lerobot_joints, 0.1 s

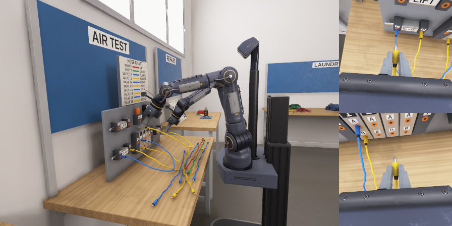R joints -45 32 -17 99 -45 37 60, 539 -25 198, 57 -2 -82, -1 -100 1, 12. L joints -52 17 -75 89 13 47 -26, 538 350 307, 57 2 -82, 3 -100 0, 12. Torso joints 468. Base. Camera 98 1299 511, 30 -95 -14, -96 -29 -3
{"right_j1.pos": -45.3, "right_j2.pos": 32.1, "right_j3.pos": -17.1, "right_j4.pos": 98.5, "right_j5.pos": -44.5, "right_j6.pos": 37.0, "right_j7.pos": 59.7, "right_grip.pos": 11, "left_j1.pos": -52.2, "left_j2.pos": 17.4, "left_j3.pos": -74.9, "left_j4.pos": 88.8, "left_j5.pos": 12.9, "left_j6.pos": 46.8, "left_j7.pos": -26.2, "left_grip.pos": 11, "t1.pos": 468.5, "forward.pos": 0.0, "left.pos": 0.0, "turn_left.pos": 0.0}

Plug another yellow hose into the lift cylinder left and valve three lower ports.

{"right_j1.pos": -41.4, "right_j2.pos": 39.3, "right_j3.pos": -17.8, "right_j4.pos": 95.5, "right_j5.pos": -45.2, "right_j6.pos": 30.2, "right_j7.pos": 59.8, "right_grip.pos": 0, "left_j1.pos": -40.9, "left_j2.pos": 22.4, "left_j3.pos": -66.6, "left_j4.pos": 82.5, "left_j5.pos": 19.0, "left_j6.pos": 48.8, "left_j7.pos": -30.2, "left_grip.pos": 0, "t1.pos": 468.0, "forward.pos": 0.1, "left.pos": 0.0, "turn_left.pos": 0.0}
